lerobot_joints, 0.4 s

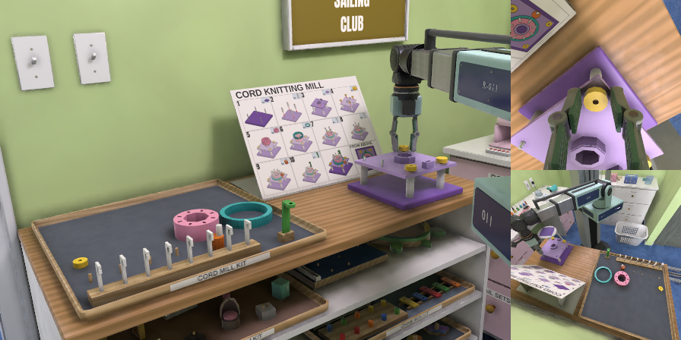R joints 84 92 99 99 0 -92 10, 115 -655 98, 0 0 -100, -100 8 0, 34. Torso joints 614. Base. Camera 471 619 421, 3 -96 -28, -100 -2 -5
{"j1.pos": 84.4, "j2.pos": 91.8, "j3.pos": 99.2, "j4.pos": 99.2, "j5.pos": 0.2, "j6.pos": -91.7, "j7.pos": 10.4, "grip.pos": 35, "t1.pos": 614.5, "forward.pos": 0.0, "left.pos": 0.0, "turn_left.pos": 0.0}

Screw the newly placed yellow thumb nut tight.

{"j1.pos": 84.4, "j2.pos": 91.8, "j3.pos": 99.6, "j4.pos": 99.6, "j5.pos": 0.2, "j6.pos": -91.9, "j7.pos": -49.9, "grip.pos": 35, "t1.pos": 614.4, "forward.pos": 0.0, "left.pos": 0.0, "turn_left.pos": 0.0}
